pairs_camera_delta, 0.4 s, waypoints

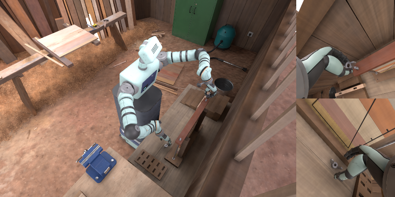R 136 344 1290, -1 64 77, 84 42 -34, 58, tips 13 4 104, 18 75 105, 4 75 106. L 420 -23 1135, -8 59 81, -92 -36 17, 17, tips 12 -24 105, 18 -55 106, 5 -52 106. Base. Camera 1286, 0 -64 -77

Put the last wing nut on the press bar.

R: position x=+0 y=+10 z=+13 rotation rx=-0.1 ry=+0.2 rz=-0.1 grip=-1 thumb thumb_x=+0 thumb_y=-1 thumb_z=+0 index index_x=+0 index_y=+1 index_z=+0 middle middle_x=+0 middle_y=+0 middle_z=+0 | L: position x=+0 y=+0 z=+0 rotation rx=+0.1 ry=+0.7 rz=+0.4 grip=-15 thumb thumb_x=+0 thumb_y=-8 thumb_z=-2 index index_x=+0 index_y=+3 index_z=-1 middle middle_x=+0 middle_y=+6 middle_z=-2 | base forward=+0 left=+0 turn_left=+0.0
